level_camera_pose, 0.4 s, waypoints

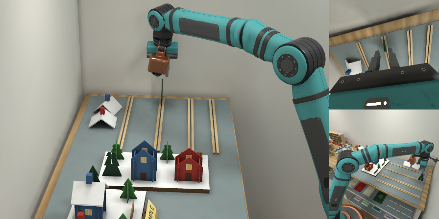R 5 760 1885, 1 99 15, 100 0 -4, 24. Base. Camera 893, 1 44 90, 100 -2 0
R501690721501599515600500496024 B500500500

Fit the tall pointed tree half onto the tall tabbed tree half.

R501698721501599515600500496024
